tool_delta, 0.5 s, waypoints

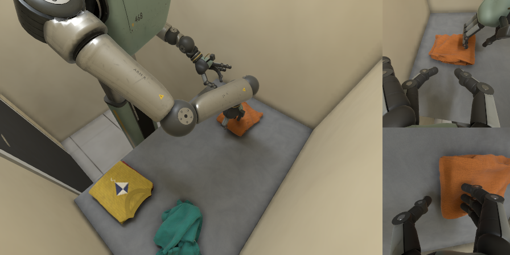R 179 719 533, 8 99 10, 66 -12 74, 59, tips 0 -39 145, 23 38 147, 0 38 147, -23 37 147. L 122 631 714, 66 64 -41, -61 13 -78, 32, tips 0 26 145, 23 -102 129, 0 -24 146, -23 -103 129. Base. Camera 785, -1 82 57, 100 2 0

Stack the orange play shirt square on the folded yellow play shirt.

R501501534500500495499t500500500i500500500m500500500r500500500 L500500500500500500501t500501500i500500500m500500500r500500500 B500500500
